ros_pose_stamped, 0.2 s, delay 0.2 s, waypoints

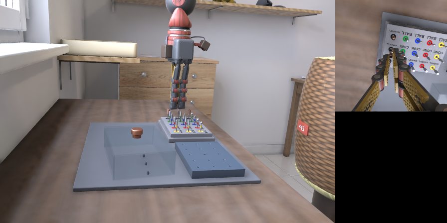R 542 -76 81, -2 0 -100, -42 91 1, 6. Camera 546 726 251, 2 -97 -24, -100 -4 6
pose: {position: {x: 0.5416, y: -0.0762, z: 0.0806}, orientation: {x: 0.216, y: -0.976, z: -0.003, w: 0.008}}
gripper: {position: 0.0061}

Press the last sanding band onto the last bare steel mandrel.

pose: {position: {x: 0.5410, y: -0.0763, z: 0.0751}, orientation: {x: 0.215, y: -0.977, z: 0.001, w: 0.005}}
gripper: {position: 0.0004}
